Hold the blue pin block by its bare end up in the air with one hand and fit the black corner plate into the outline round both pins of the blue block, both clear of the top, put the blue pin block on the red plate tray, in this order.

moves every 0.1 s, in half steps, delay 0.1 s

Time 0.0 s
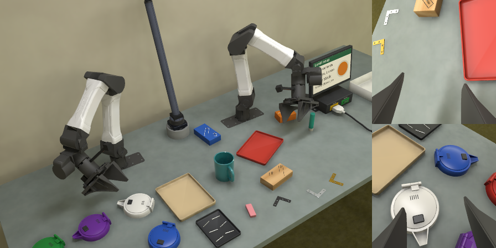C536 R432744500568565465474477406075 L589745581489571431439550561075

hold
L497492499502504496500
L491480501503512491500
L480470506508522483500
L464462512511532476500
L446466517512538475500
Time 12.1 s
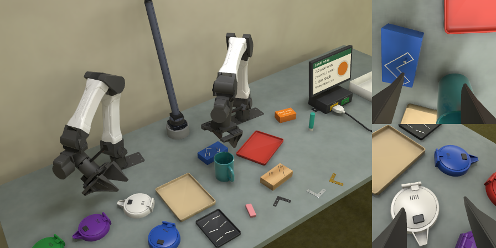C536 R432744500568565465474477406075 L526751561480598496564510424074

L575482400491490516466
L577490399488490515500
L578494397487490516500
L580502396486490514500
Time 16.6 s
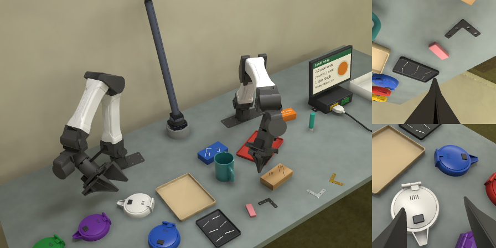C536 R432744500568565465474477406075 L545742509462584461578506437000

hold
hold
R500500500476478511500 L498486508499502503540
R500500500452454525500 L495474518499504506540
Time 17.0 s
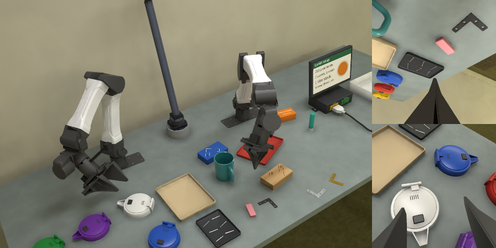C536 R432744500568565465474477406075 L543741510462583460577506437000

R499500498426430537500 L480464535494508506540
R498498494412418544500 L469460552490510507540
R498498494404412547500 L468466567488512508533
R497500492402410548500 L462474573487512509500
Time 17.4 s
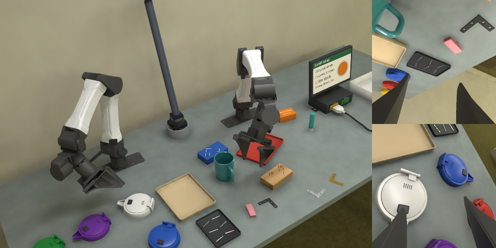C536 R432744501568565466518439423075 L541737516457581460575507434073

R498500494402410548500 L462486576488512508500
R497500492403410550500 L463494578491510508500
R497498492405414549500 L464500579493510507500
R499494491412420544460 L464504579494508509500
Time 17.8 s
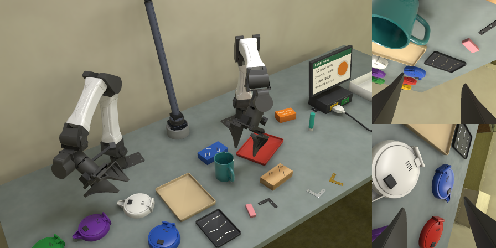C536 R432745501569565467564424485075 L535735528452577458571506430075

R507492488432438531460 L464506579493508507500
R517492486453456517460 L466508578493508507500
R538496489471464510481 L466510578493508507500
R562498495476464507500 L464514579494508509500
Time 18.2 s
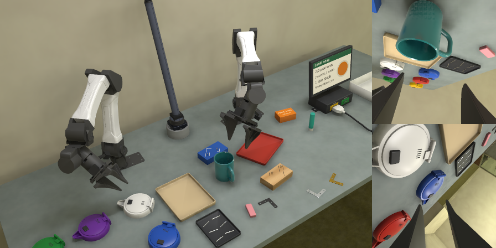C536 R434745501570564468572439534030 L530736541447574458567506426075

R584502500478462507500 L463518578494508509500
R598508502478462507500 L463520578493508507500
R609508502477462506500 L463524575493508507500
R617504499474462505500 L462528573493508507500
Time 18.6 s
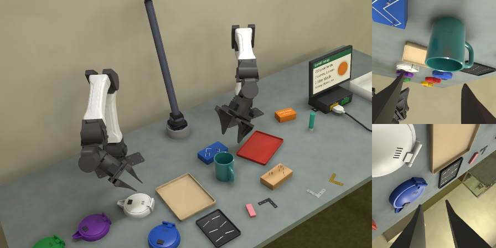C536 R448746500574563477563447557030 L525740554443570458564506423075

R620504497474462505500 L463532568494508509500
R623512500479462504500 L464536565494508509500
R624514499480462506500 L465544559494506506500
R630508493477462506500 L466552554494506506500
